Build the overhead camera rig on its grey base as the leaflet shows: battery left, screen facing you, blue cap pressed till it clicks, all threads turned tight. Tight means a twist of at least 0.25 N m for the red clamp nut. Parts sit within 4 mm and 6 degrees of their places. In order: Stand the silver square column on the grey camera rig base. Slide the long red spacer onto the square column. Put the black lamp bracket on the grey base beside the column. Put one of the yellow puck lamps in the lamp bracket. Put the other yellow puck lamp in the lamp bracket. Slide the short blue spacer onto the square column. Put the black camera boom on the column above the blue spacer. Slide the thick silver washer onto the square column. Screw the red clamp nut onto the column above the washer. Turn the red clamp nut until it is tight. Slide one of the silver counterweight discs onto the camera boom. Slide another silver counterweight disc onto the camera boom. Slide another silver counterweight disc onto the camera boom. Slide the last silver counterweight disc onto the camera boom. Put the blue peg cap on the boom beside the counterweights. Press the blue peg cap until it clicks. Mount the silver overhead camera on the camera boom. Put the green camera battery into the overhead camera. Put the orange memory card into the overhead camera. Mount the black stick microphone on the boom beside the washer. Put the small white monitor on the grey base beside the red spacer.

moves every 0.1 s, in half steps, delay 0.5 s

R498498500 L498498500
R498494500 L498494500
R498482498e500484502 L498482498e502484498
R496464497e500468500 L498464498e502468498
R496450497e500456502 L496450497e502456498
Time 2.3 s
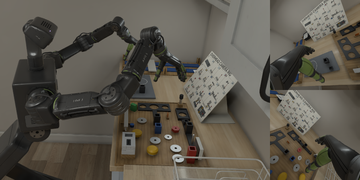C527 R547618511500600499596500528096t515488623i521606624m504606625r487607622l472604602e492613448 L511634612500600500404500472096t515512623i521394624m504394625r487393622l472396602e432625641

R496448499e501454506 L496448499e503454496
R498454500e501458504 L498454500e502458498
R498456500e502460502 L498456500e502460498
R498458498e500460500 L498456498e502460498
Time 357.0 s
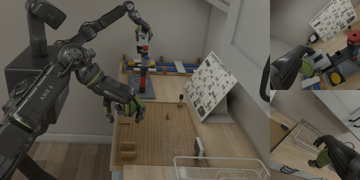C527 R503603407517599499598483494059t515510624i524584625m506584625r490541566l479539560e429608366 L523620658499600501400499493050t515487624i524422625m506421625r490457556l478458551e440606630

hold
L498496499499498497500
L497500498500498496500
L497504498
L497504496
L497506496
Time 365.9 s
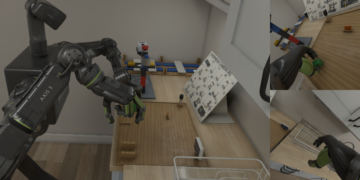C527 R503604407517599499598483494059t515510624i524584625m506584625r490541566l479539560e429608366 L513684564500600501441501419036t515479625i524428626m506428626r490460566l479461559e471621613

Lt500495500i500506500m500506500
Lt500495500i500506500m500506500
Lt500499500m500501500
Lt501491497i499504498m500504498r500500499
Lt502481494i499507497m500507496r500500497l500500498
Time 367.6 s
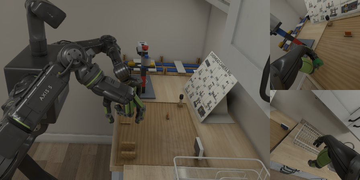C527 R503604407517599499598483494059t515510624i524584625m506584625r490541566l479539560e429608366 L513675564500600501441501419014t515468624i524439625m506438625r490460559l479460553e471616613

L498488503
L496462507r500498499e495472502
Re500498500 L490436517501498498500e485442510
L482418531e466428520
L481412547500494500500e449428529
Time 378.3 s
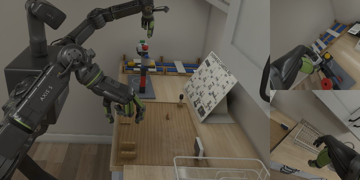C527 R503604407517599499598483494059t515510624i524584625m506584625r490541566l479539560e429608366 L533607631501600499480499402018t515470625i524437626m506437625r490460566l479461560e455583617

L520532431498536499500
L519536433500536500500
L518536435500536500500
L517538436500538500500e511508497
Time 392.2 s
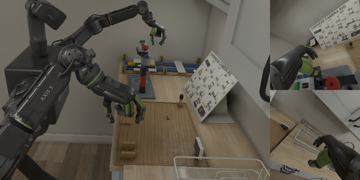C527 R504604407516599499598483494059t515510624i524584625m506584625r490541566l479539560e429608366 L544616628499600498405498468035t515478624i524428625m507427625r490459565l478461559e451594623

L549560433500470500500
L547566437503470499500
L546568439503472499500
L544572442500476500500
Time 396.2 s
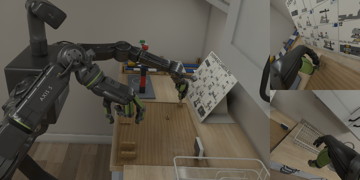C527 R503604406517599499598483494059t515510624i524584625m506584625r490541566l479539560e429608366 L581677582501600500445501416020t515471624i524438626m507434625r490459566l479461560e493614580

Lt502483495i499506498m499504497r500500498l500500497
Lt502476492i498509497m499508495r500500497l501500497
L496496503t501481494r500500497
L496486503t501486496i499508498m500507497r500500497l501499497
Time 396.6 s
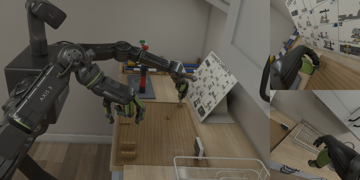C527 R503604407517599499598483494059t515510624i524584625m506584625r490541566l479539560e429608366 L581677582501600500445501416018t515472625i524440625m507440625r490459566l479461560e493614580

L498474503i499508498r500500497
L499462502r500500497l500500498
L497454501r500500497l500500498
L496458503
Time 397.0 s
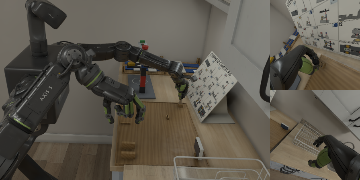C527 R503604407517599499598483494059t515510624i524584625m506584625r490541566l479539560e429608366 L581677582501600500445501416014t515469624i524440625m506440625r490459564l479461557e493614580

L496468503r500499497l500499498
L497482501
hold
Lr499499499l500499499
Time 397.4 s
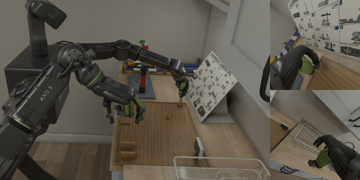C527 R503604407517599499598483494059t515510624i524584625m506584625r490541566l479539560e429608366 L581671582501600500445501416014t515469624i524440625m506440625r490460560l479460554e492611581

hold
L496494503
L494470506e498478499
L490442510e491462509
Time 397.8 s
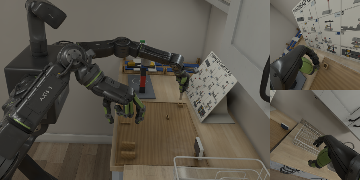C527 R503604407517599499598483494059t515510624i524584625m506584625r490541566l479539560e429608366 L581665582501600500446501416014t515469624i524440625m506440625r490459557l478459552e492609581

L480418519501506498500t501484495i498508497r500499499
L472404526500514500500t501486496
L463400537498522499500t501485495
L459404541498530499500t501486496
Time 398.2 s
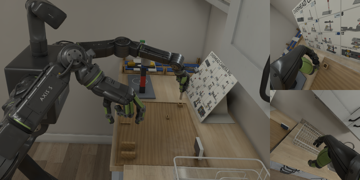C527 R503604407517599499598483494059t515510624i524584625m506584625r490541566l479539560e429608366 L581665582501600500445501416014t515469624i524440625m506440625r490458556l478458551e492609581

L457412544498536499500t502484495
L458418543498538499500t502485496
L457424544498538499500e443478557
L456430542498538499500e444482551
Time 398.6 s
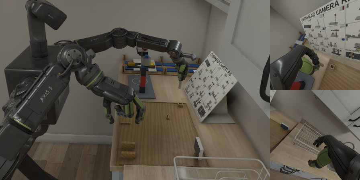C527 R503604406517599499598483494059t515510624i524584625m506584625r490541566l479539560e429608366 L577647586501600501440501420014t514469624i524441625m506440625r490457556l478458551e488599588

L455436543498538499500e447492546
L454438545498538499500
L450442548498538499500
L447444550497538501500
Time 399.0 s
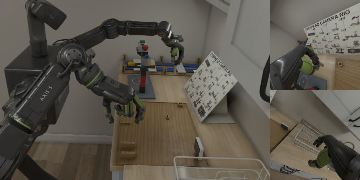C527 R503604407517599499598483494059t515510624i524584625m506584625r490541566l479539560e429608366 L566626596503600499418502442014t514469624i524441625m506440625r490457556l478458551e473590606

L445448554497538501500
L443452557498538499500
L436458560498538499500
L431466566497536501500
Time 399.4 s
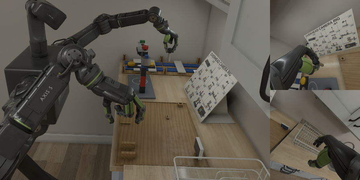C527 R503604407517599499598483494059t515510624i524584625m506584625r490541566l479539560e429608366 L557613606503600497405502468014t514469624i524441625m506440625r490457556l478458551e461590616

L426482571497534501500
L425500572498532499500m500506498
L433528561500522500500t502484495i498509497m500507497e451524525
L448550547t502486496i499508497m500506498
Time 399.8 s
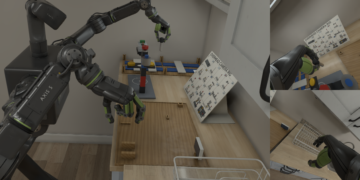C527 R503604407517599499598483494059t515510624i524584625m506584625r490541566l479539560e429608366 L546604616503600495400502492014t514469624i524441625m506440625r490457556l478458551e455591621

L469554526499502502500
L487548511
L496526500
hold
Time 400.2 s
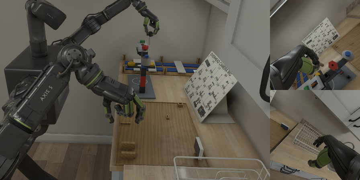C527 R503603407517599499598483494059t515510624i524584625m506584625r490541566l479539560e429608366 L529604633502600493402503517014t514469624i523441625m506440625r490457556l478458551e443595627

hold
hold
L497498501
hold
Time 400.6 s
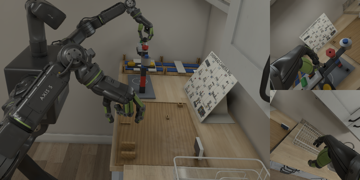C527 R503603407517599499598483494059t515510624i524584625m506584625r490541566l479539560e429608366 L525614637501600493402502518014t514469624i524441625m507440625r490457556l478458551e438600630

L497500498503500499500
L493502496506500497500
L493506496506500497500
L495508497
L497508498
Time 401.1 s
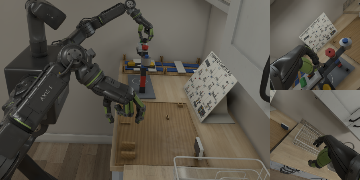C527 R503604407517599499598483494059t515510624i524584625m506584625r490541566l479539560e429608366 L525614636501600493402502518014t514469624i524441625m507440625r490457556l478458551e438601630

L498510499
L498510499
L498508499
L497508498
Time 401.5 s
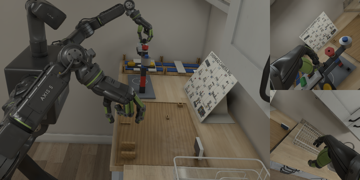C527 R503603407517599499598483494059t515510624i524584625m506584625r490541566l479539560e429608366 L524616636502600496402503518014t514469624i524441625m507440625r490457556l478458551e435602631

L497508498
L498508499
L498510499
L497510498
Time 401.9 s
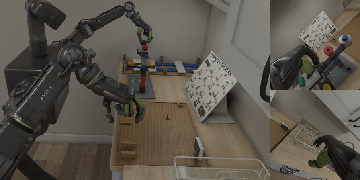C527 R503603407517599499598483494059t515510624i524584625m506584625r490541566l479539560e429608366 L524618636502600496402503518014t514469624i524441625m507440625r490457556l478458551e435603631

L497508498
Lt503485496i498509497m499507497
Lt504482494i497510496m499508496
L500502500t504480494i497511496m499509496
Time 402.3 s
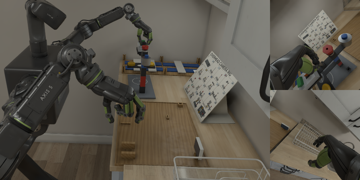C527 R503603407517599499598483494059t515510624i524584625m506584625r490541566l479539560e429608366 L524620636502600496402503518014t514469624i524441625m507440625r490457556l478458551e434604631

Lt504479493m500509496
L498498499500500500500
hold
hold
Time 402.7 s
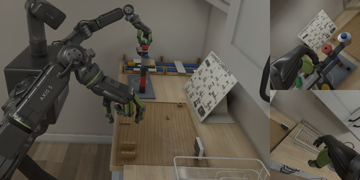C527 R503603407517599499598483494059t515510624i524584625m506584625r490541566l479539560e429608366 L524622636503600496402503518014t514469624i524441625m506440625r490457556l478458551e433605632

hold
Lt502485496i499508497m500506498
Lt501496499i500503499m500502499
Lt500501500i500499500m500499500
